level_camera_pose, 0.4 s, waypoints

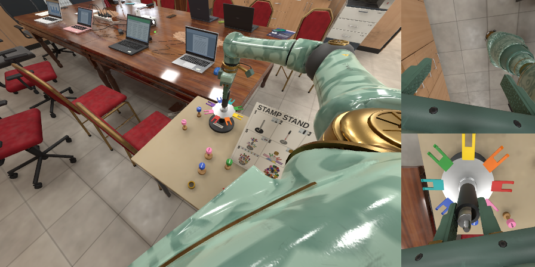R 121 427 565, 0 100 0, -36 0 -93, 31. L -476 109 -276, 0 100 0, 80 0 60, 110. Base. Head -37 53. Camera 1423, 0 80 61, 100 0 0
R530607391500600500464500407031 L381527181500600500580500560110 B500500500 E500500

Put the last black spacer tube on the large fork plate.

R530612391500600501465501406020
